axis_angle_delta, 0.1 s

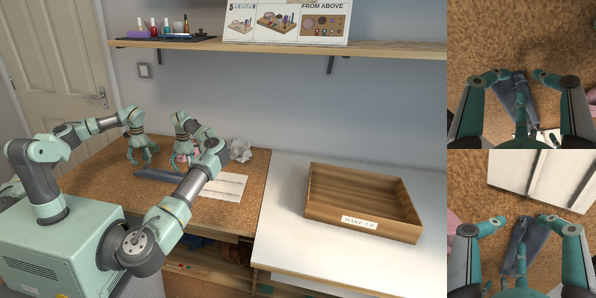R 578 -102 47, 0 0 -100, -97 23 0, 60, tips 0 -38 147, 33 19 146, -33 19 147. L 585 125 46, 0 0 -100, 97 22 0, 44, tips 0 30 146, 26 -15 147, -26 -15 147. Base. Camera -306 -514 666, 85 22 -47, 26 -97 1

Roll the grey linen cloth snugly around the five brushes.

right position: -0.3 0.0 1.3; rotation: -0.15 0.92 -0.36 0.1; gripper: 6.5; thumb: 0.0 -0.4 0.0; index: 0.3 0.2 0.0; middle: -0.4 0.2 0.0
left position: -0.2 0.7 1.5; rotation: 0.09 0.91 0.40 0.1; gripper: 4.4; thumb: 0.0 0.0 0.1; index: 0.0 0.0 0.0; middle: 0.0 0.0 0.0
base: 0.0 0.0 0.0
